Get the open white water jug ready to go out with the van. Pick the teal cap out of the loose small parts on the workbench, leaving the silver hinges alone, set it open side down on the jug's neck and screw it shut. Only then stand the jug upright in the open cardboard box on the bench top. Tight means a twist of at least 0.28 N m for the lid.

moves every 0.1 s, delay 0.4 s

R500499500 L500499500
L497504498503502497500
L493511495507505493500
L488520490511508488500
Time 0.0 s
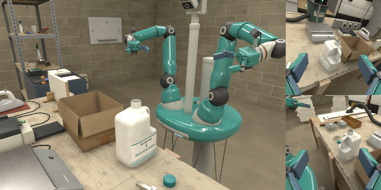C519 R495530533529521406404503471096e547506608 L573529434403522487481471594096e610502509

L481529486514511482497
L475536482514514476500
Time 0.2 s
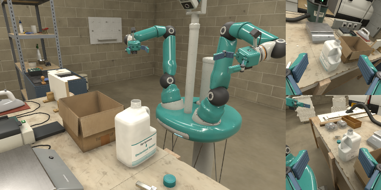C519 R495530533529520406404503471096e547506608 L572530434403522488481471594096e610502509

L471542479513516472491
L469545477508516470500
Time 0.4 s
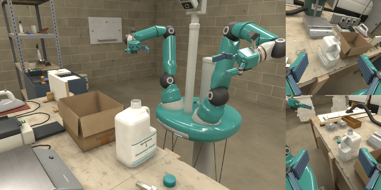C519 R495530533529520406404503471096e547506608 L570533433405530494484466593096e613502507

L469545476503515471493
L470544477498514473500
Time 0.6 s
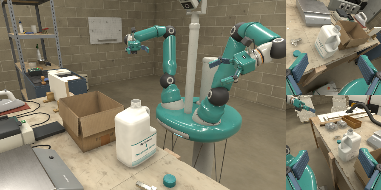C519 R495530533529520406404503471096e547506608 L565540429411544508487458590096e619503499

L470545477494514475493
L470544476491513478500
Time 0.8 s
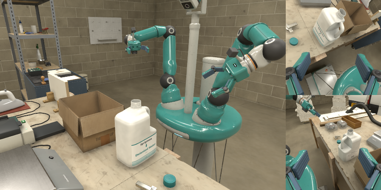C519 R496530533529520406404503471096e547506608 L559550425425561523488453587087e621505484

L470544475489513480493
L471544475487513483500
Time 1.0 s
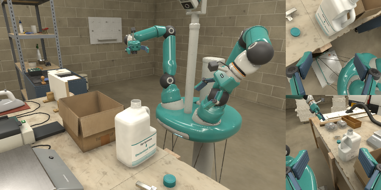C519 R495530533529520406404503471096e547506608 L552561419443576531488455588082e616509469

L471545475485512486500
L474546478485512489500
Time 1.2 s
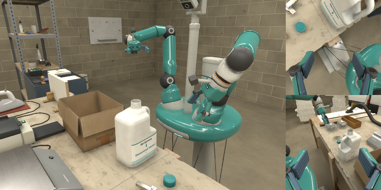C519 R495530533529520406404503471096e547506608 L545571414462587532490462592075e607513458

L480548482485512491500
L487546487487510494500
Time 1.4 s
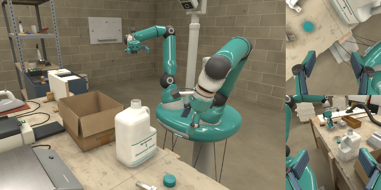C519 R495530533529521406404503471096e547506608 L537581408478594527495471596070e596518451

L494541493490507496497
L499532497494504498497
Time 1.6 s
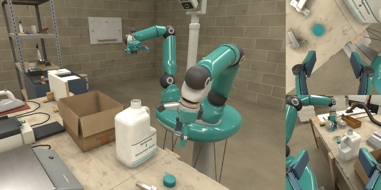C519 R495530533529521406404503471096e547506608 L531591403490598518502482598070e587523446

L501523499497502500500
L502514500499501501497
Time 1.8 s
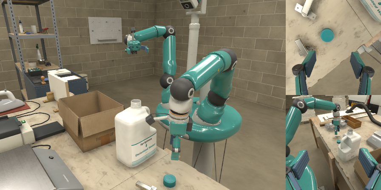C519 R495530533529521406404503471096e547506608 L526602399498600508510492599070e580528444

L502505500500500500500
hold
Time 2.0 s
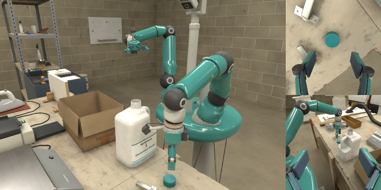C519 R495530533529521406404503471096e547506608 L525611398500600502514498599070e576530443

hold
hold
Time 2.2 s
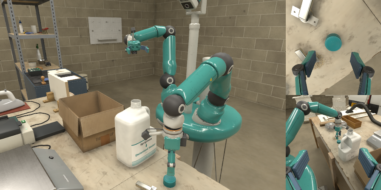C519 R495530533529521406404503471096e547506608 L525616398500600500515500599070e576531442

hold
hold
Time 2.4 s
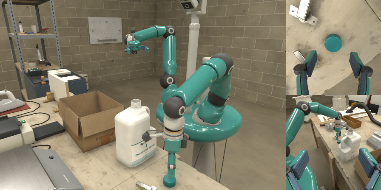C519 R495530533529521406404503471096e547506608 L525616398500600500515500599067e576532441

hold
L501498501
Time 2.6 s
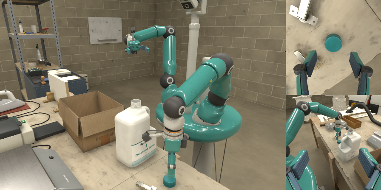C519 R495530533529521406404503471096e547506608 L525616398500600500515500599067e576532441

hold
L500498500
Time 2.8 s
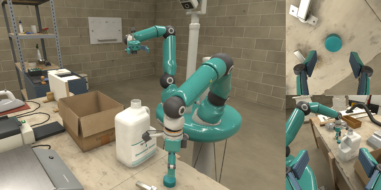C519 R495530533529521406404503471096e547506608 L525616398500600500515500599067e576532441

L500498500
hold
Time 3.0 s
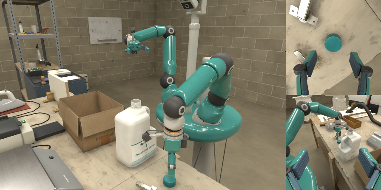C519 R495530533529521406404503471096e547506608 L525616398500600500515500599067e576532441

hold
L500506501
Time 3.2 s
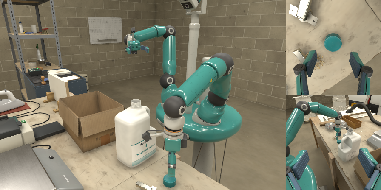C519 R495530533529521406404503471096e547506608 L525616398500600500515500599067e576531442

L499518501
L499526501
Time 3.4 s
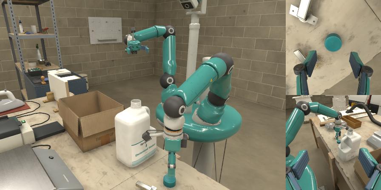C519 R495530533529521406404503471096e547506608 L525616398500600500515500599067e576532442

L499526501
L500521500
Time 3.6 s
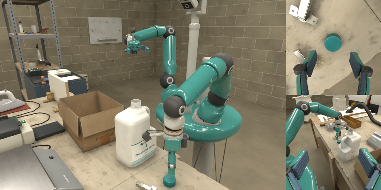C519 R495530533529521406404503471096e547506608 L525616398500600500515500599067e576531442

L501515500
L501509501
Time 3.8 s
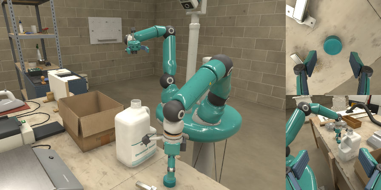C519 R495530533529521406404503471096e547506608 L525622398500600500515500599067e575533441

L500503501
hold
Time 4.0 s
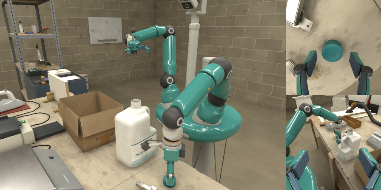C519 R495530533529521406404503471096e547506608 L524627398501600500515500599067e574535439

L500498500500500500460
L500498500500500500460
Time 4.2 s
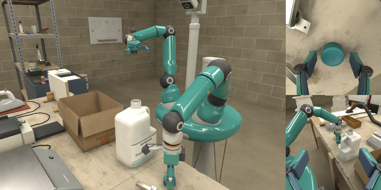C519 R495530533529521406404503471096e547506608 L525631398501600500515500599067e573537438

L500499500500500500460
hold
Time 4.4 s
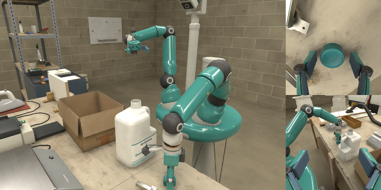C519 R495530533529521406404503471096e547506608 L525631398500600500515500599067e573537438

L501499500500500500460
L501498500500500500460
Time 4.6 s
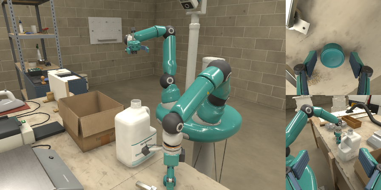C519 R495530533529521406404503471096e547506608 L525631398500600500515500599067e573537438

L500498500500500500490
L500499500500500501490
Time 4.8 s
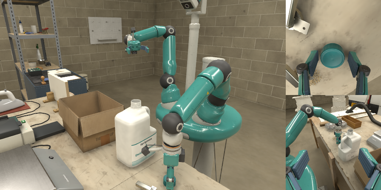C519 R495530533529521406404503471096e547506608 L524631398501600500515500599055e573537438

L500499501500500500490
L501499501500500500500
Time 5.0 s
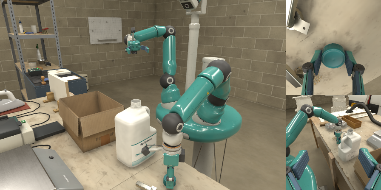C519 R495530533529521406404503471096e547506608 L525631398501600500515500599047e573537438

hold
hold
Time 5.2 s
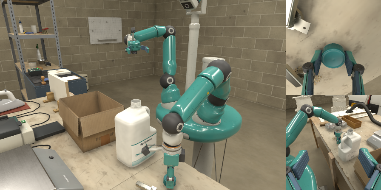C519 R495530533529521406404503471096e547506608 L524631398500600500515500599046e573537438

hold
hold
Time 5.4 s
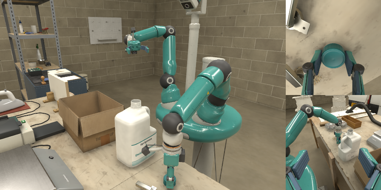C519 R495530533529521406404503471096e547506608 L524631398500600500515500599046e573537438

L500484500
L500467500
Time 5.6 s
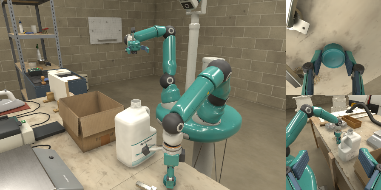C519 R495530533529521406404503471096e547506608 L525631398500600500515500599046e573537438

L501453500500499500500
L501446501500498500500
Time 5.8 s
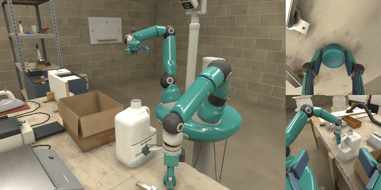C519 R495530533529521406404503471096e547506608 L525631398500600500515500599046e573537438

L501442502500497500500
L501440502500497499500
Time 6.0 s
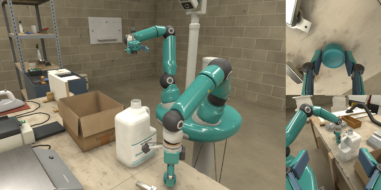C519 R495530533529521406404503471096e547506608 L524627398500600500515500599046e574536439

L502439502501497499500
L501440503501496500500
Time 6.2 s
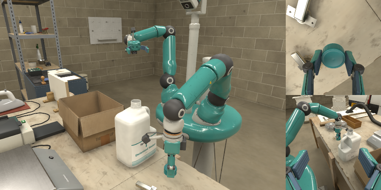C519 R495530533529520406404503471096e547506608 L525616398500600500514500599046e575532441

L498441506500496500500
L495442511500496500500
